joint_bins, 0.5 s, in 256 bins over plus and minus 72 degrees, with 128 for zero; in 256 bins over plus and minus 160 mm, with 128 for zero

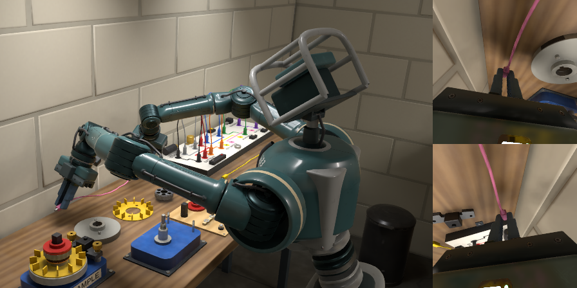R joints 108 13 -119 61 86 -82 -54, 642 -184 896, 31 -42 -85, 94 24 22, 11. L joints 107 16 -118 59 89 -86 -53, 633 226 888, 19 41 -89, -98 8 -18, 11. Torso joints 264. Base. Camera -297 1086 1523, 44 -83 -34, -87 -49 6

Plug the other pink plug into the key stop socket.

138 160 140 163 132 140 148 0 137 149 142 159 135 137 149 0 128 128 128 128
